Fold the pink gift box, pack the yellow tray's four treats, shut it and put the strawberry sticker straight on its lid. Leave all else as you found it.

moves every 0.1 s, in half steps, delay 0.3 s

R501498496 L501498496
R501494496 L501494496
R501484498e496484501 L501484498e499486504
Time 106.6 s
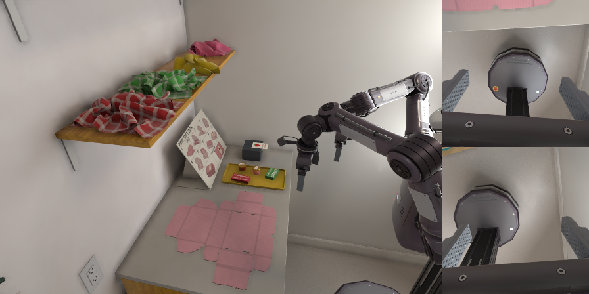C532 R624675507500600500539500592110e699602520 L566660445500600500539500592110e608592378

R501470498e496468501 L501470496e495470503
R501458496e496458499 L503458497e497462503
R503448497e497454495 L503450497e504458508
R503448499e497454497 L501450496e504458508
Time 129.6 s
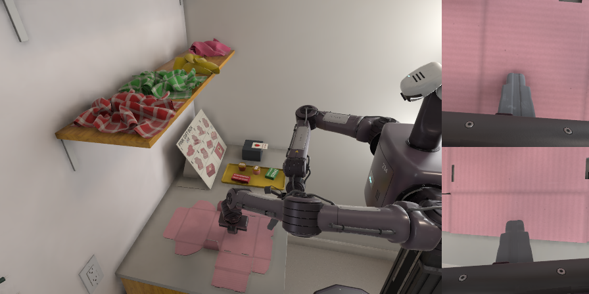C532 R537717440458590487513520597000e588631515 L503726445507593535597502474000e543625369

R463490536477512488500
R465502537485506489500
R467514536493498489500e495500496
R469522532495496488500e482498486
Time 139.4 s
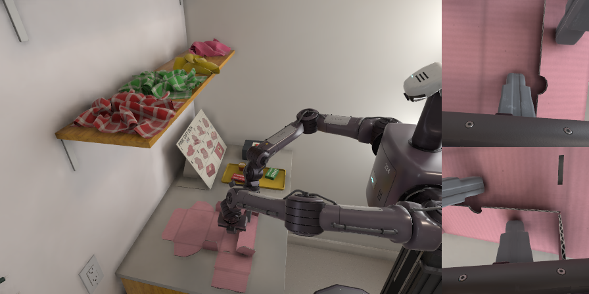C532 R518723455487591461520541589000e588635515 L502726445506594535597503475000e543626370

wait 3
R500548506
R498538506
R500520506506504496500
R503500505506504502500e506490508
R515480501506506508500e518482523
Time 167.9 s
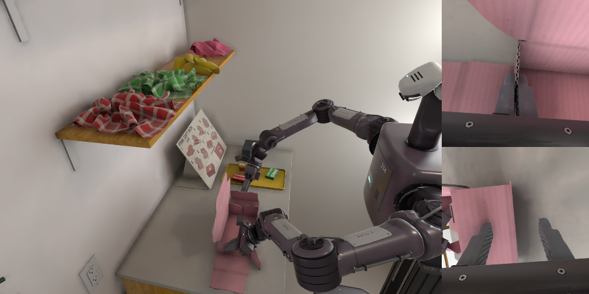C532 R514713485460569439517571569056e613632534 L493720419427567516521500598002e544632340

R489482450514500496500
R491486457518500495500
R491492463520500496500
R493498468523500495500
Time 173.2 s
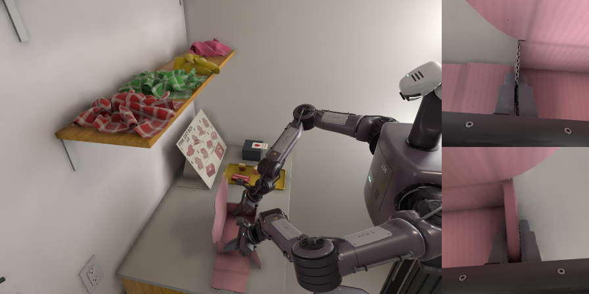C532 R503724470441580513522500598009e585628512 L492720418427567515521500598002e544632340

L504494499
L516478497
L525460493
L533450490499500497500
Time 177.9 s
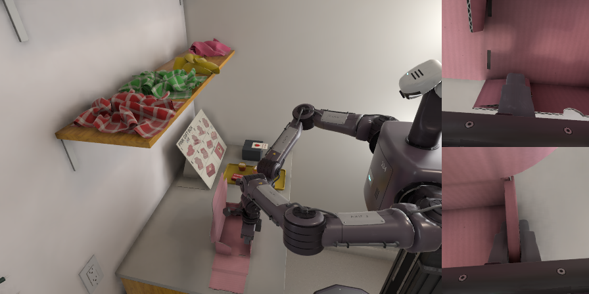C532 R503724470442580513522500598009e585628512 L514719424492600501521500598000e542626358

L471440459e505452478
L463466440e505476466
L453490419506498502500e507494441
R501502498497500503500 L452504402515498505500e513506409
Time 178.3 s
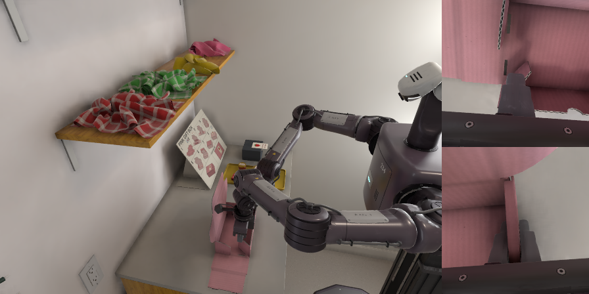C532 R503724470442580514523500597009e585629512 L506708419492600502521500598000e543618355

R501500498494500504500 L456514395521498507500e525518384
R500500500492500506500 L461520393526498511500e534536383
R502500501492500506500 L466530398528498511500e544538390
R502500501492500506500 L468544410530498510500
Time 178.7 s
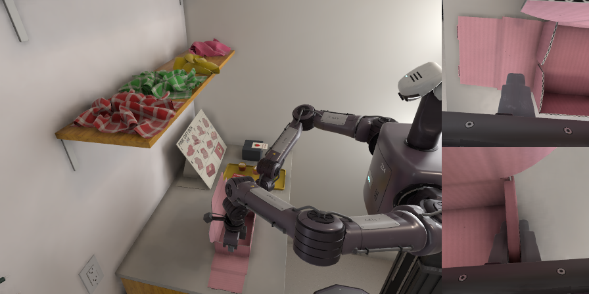C532 R503724470442581513523501597009e585629512 L497705402491599507520495598000e545615340

L480562439528498505500
R500502500497500503500 L493574477521498500500
L505564510517500499500
L508530532516500497500
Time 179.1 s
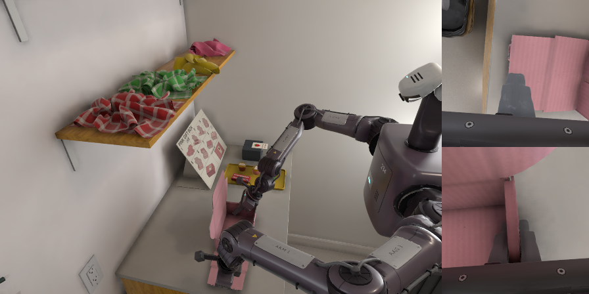C532 R503724470441580508523507597009e587629515 L489712380483595527520476595000e555622315

R502502501501502503500 L509496537516498497500
R502500501506500502500 L510474533515500499500
R503500499508500502500 L510464526511500497500
R500500494508500502500 L509456530e496482507
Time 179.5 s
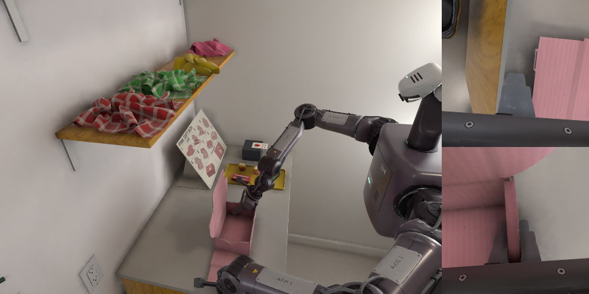C532 R503724470441580507523508597009e588629516 L488725379484590541519462591000e557631312

R500502494506500502500 L511452537
R500502494503500503500 L512446542
L515450551496502501500
L515454564491502503500
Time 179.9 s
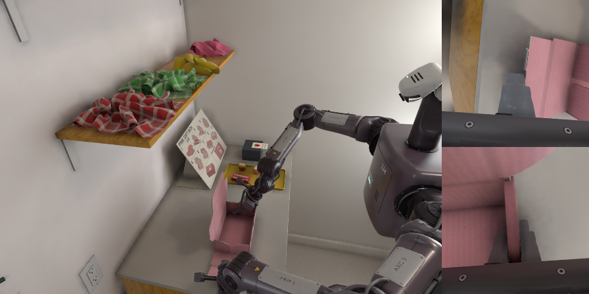C532 R503724470442580513523501597009e586629513 L489718385484586548518455587000e558629311

L518462573486500504500
L520468576482500505500
L515478557484500503500e469474562
L508490528491500501500e483484532
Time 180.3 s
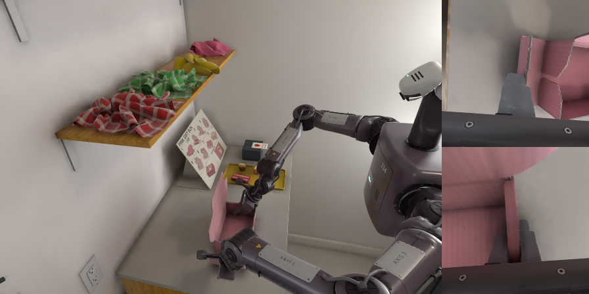C532 R503724470442580514523500597009e585629512 L491707395484588545519458589000e555625314

R502500494501498504500
hold
hold
L509500530493500502500
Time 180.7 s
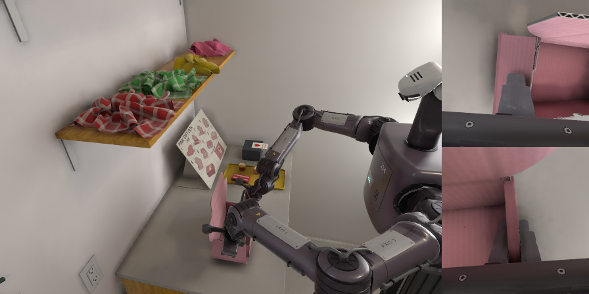C532 R503724471442580514524500597009e585629512 L494703407482592536520468593000e550621324

L515500557486500504500
L510498545
L505498516497500503500
L503500499
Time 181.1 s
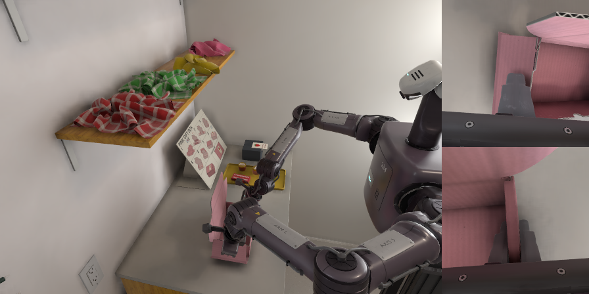C532 R503724470442580514523500597009e585628512 L494703409482592534520470593000e549621326

L503500497500500500500
L503500499500500500540
L503500505504500499540
L502500507509500497540
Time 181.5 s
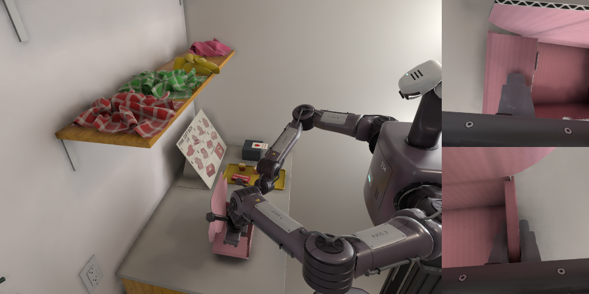C532 R503724470442580514524500597009e585628512 L496703415480594529520474595000e547620332

L504502508514500496540
L503502509518500497540
L503504509518500495540
L504506508518500495533
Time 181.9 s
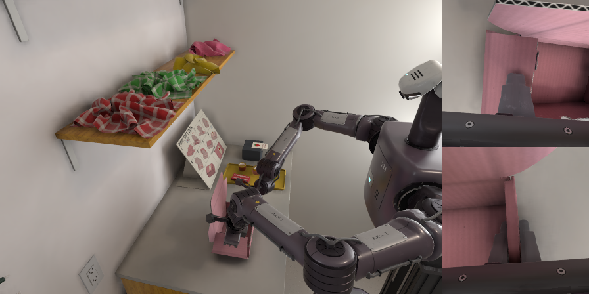C532 R503724470442580514523500597009e585628512 L496703415481593532520472594000e547621331

L504508506516500497500
L504506506513500498500
L503506505513500498500
L503506505514500496500
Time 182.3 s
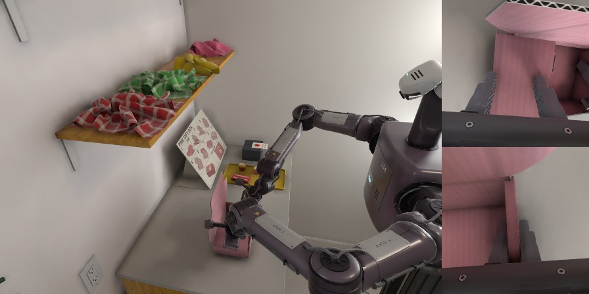C532 R503724470442580514523500597009e585628512 L496705417484588545519458589052e549625326

L503512505511498497500e501510498
L504516508509498499500
L506516515500500500500
L508516521489500503500
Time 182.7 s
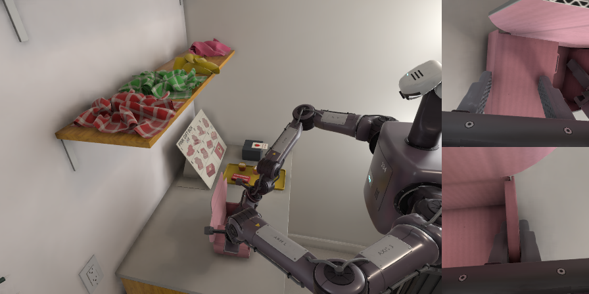C532 R503724470442580514523500597009e585628512 L496706418486584553518450584056e550629323

L505514523475498511500
L501512517467496517500
L496512511465496522500
L493514508467496525500
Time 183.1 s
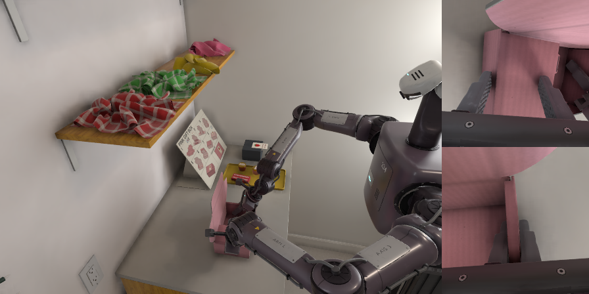C532 R503724470442580514523500597009e585628512 L497710421486583554517448584056e549630325

L490516505468496527500e483488566
L484520503472496529500e485492565
L480524496477496532500
L478526491483498534500
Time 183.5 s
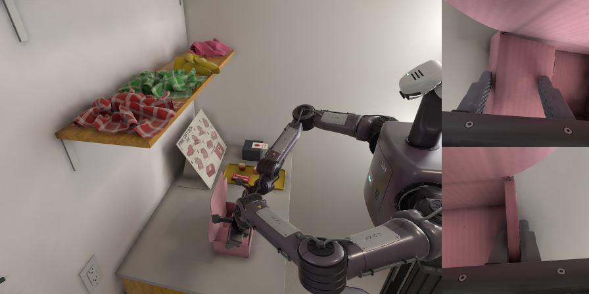C532 R503724470443581514524500597009e585628512 L496712423471591531520475595056e545626337

L480526485491498529500
L485524480498498520500
L490520480501500511500
L493516483502500507500
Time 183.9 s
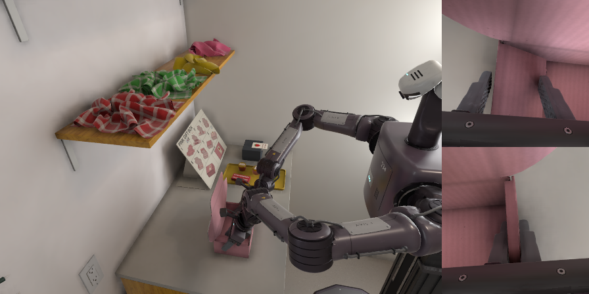C532 R503724470442581514524500597009e585629512 L492717423450585513521498598056e543626348

L497508489
hold
hold
hold
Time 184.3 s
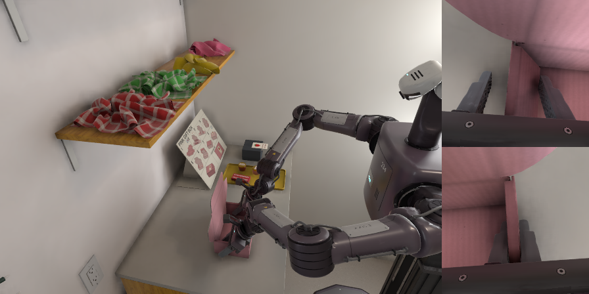C532 R503724470442580514523500597009e585629512 L489722420441580512521500598056e543629346

L501500498500500500460
L501500498500500500460
L501500498500500500460
R501502498501500503500
hold
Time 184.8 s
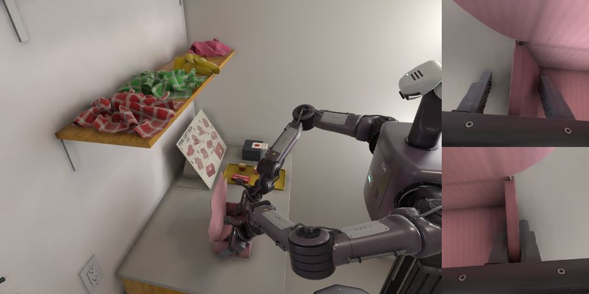C532 R503724470442580514523500597009e585628512 L489722419440579513521500598056e543629345

L501498498498500499460
L499498496497500501473
hold
L501504496
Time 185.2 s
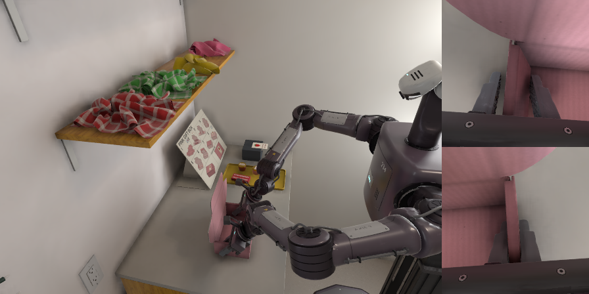C532 R503724469442580513522500597009e585629512 L489722420441580514522499598028e543629345

L501510496
L503518503498498499500e496506518
L504526501
L504534501498498499497
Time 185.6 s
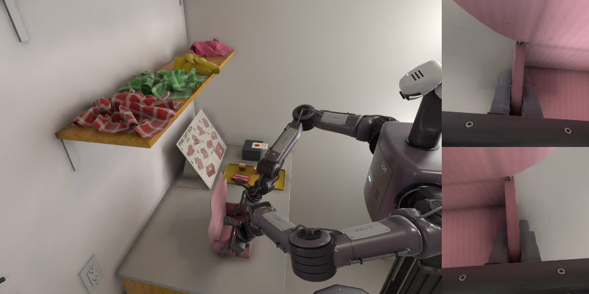C532 R503724470442581514523500597009e585629512 L489722419440579514522500598009e543629344

L502542501498498499504
L502550501
L504554499
L504552499
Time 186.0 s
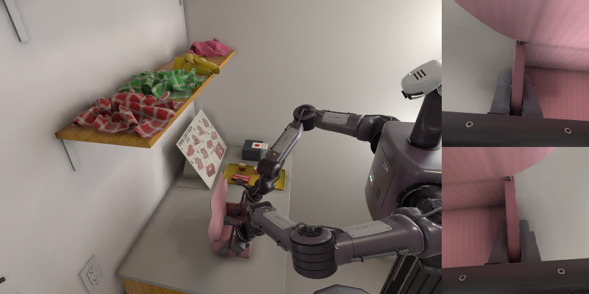C532 R503724470442581514523500597009e584629511 L489723419440579513522500598010e543629345

hold
L502546501
L502534501
L504522501
L504510501
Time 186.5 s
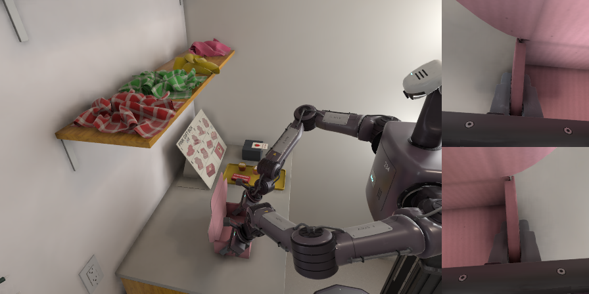C532 R503724470442581514523500597009e584629511 L489724419441579513522500598009e543630346

L504502501e499496510
Le497496510
hold
hold
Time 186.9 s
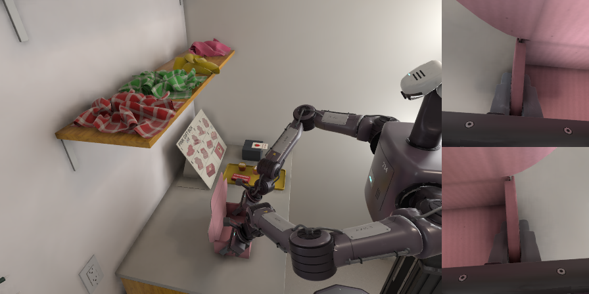C532 R503724470442581514523500597009e584629511 L489724419441579513522500598009e543630345

R502498501500500500500 L503498499500500500500
hold
hold
hold
hold
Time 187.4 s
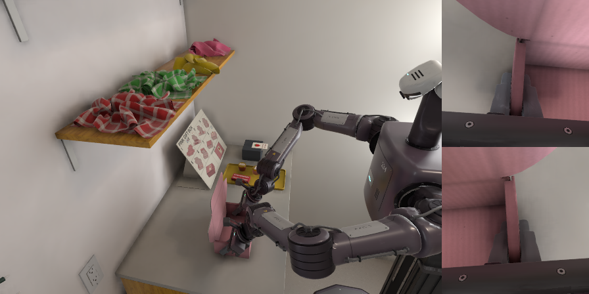C532 R503724470442581514523500597009e585628512 L489724419441580513522500598009e543629345

R503498499501498503540 L504500501499500502519
R502498501501496503540 L503500503
R504496499500496500540 L506498502499500497500
R507490498499498496540 L508490501498500493500
R511470497496498486540 L515470499497500484500
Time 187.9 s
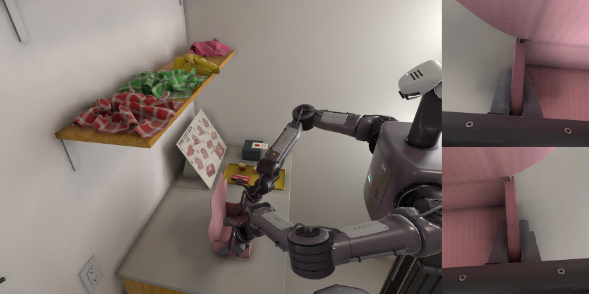C532 R503724470442580513523500597009e585628512 L489724419441579513522500598009e543629345

R516446495493498475500 L525446495493500475500
R523432495494500467500 L532430493492500468500e499460510
R524426497493500464500 L533426488490504465500e502454507
R521434507492500466500e489462482 L527434462489528475500
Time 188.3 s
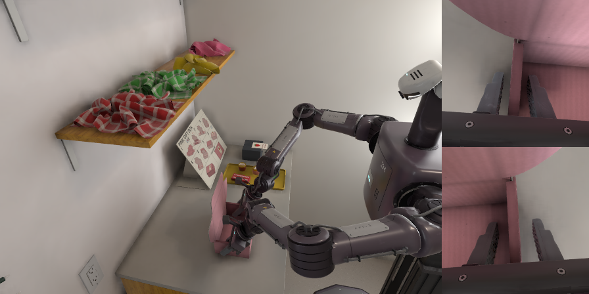C532 R504721470446583511521500598048e585626513 L491721419446583512522500598028e543627345

R517446525493502470500e494470487 L518446432489558488500
R509460556495506482500e508480507 L513450416491576495500
R505476588499508491500e522490524 L508450418491582495500
R504486611500510494500e525496527 L488452448494586494500
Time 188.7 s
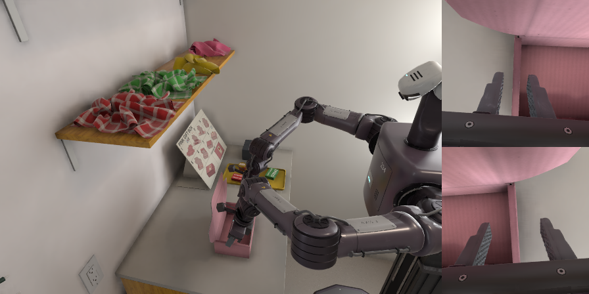C532 R509706470469595507521500598059e584618511 L497706415466594509531502595028e544617342

R503494625497510495500e525500527 L463460477497590495500
R502506629497510495500e520502521 L443466500501590496500
R505514626499510496500 L434470514502588494500
R508518623499510496500 L438474518502582494500
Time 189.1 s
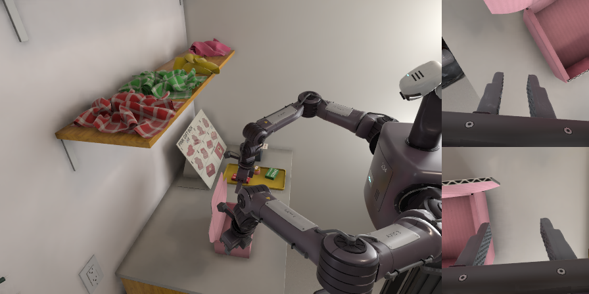C532 R509700487479598506526500597059e589615516 L497695399480596521580504559028e551610325

R510524619499508496500 L447476514503570497500
R510522600501506498500 L470482507504542499500
R511518577501506498500 L493490502
R508506539
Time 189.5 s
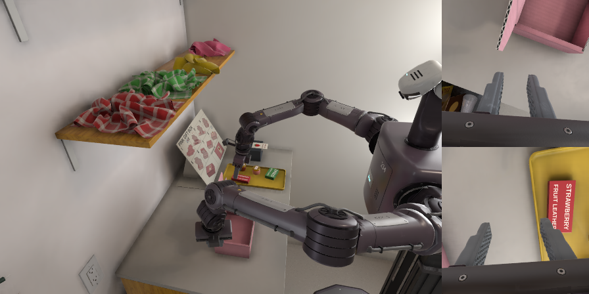C532 R510702516483598506533500594059e594616521 L483689400502596529600499497028e546606341

R504498506
R501498496 L504500495
hold
hold
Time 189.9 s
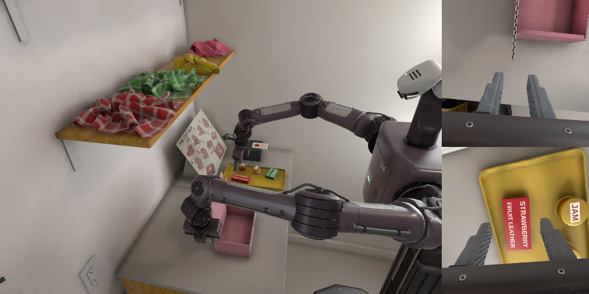C532 R511707534485599506537500593059e593619521 L479687402508595530598499478028e545606350

hold
R505498497
R507498498 L506498496
hold
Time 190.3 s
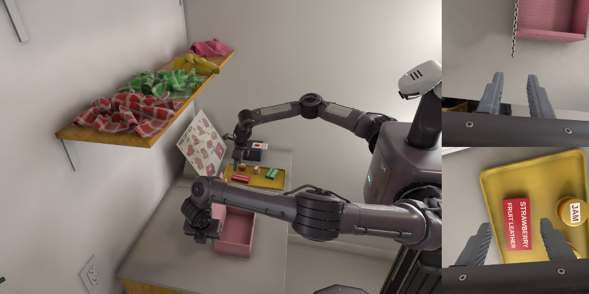C532 R510707533485599506537500593059e593619521 L479687401508595530598499479028e545606350

hold
hold
R502524501500502500500 L504500499
R503550503
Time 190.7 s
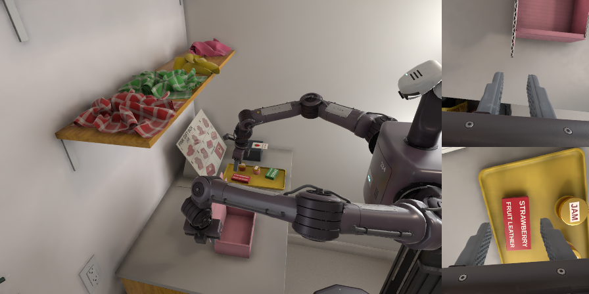C532 R511707533485599506537500593059e594619521 L479687401508595530598499479028e545606350

R503562503
R502562501e479532481
R503554497
R505538497
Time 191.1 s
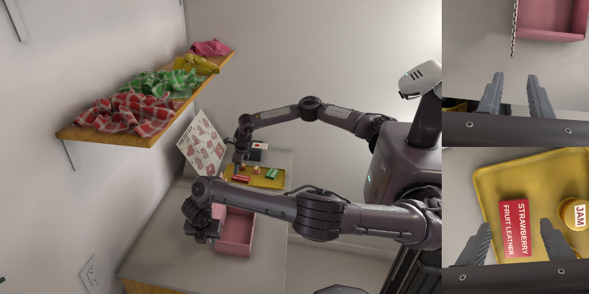C532 R511714534485599506538500593059e593622521 L479687401508595530598499479028e545606350

R503520497
hold
hold
hold
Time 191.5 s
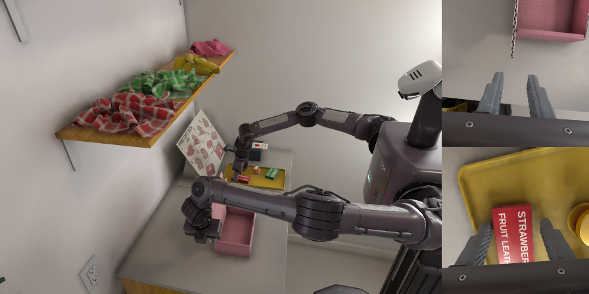C532 R511725534486599506538500593059e591628519 L479687401508595530598499479028e545606350

hold
hold
R504496499
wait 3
R503498497500500500497
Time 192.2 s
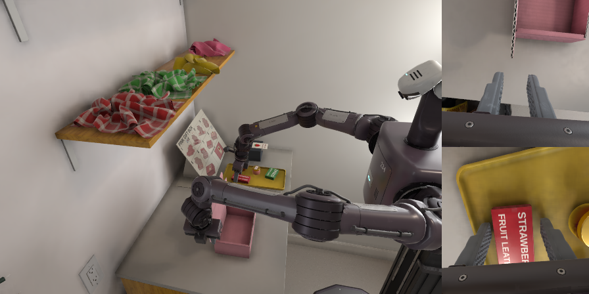C532 R511725534485599506538500593059e590629518 L479687401508595530598499479028e545606350

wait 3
R505498497500500500497
hold
R503496499500502500497
hold
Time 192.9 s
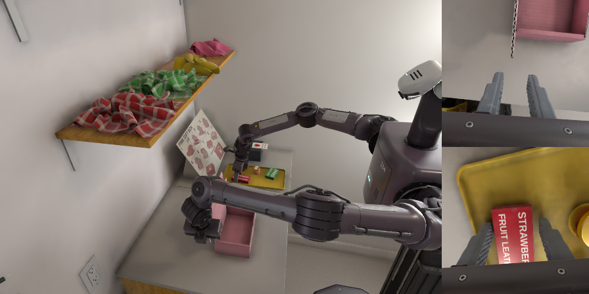C532 R511725534485599506538500593056e590629518 L479687401508595530598499479028e545606350

R503498497500500500497
hold
R504498499500500500497
hold
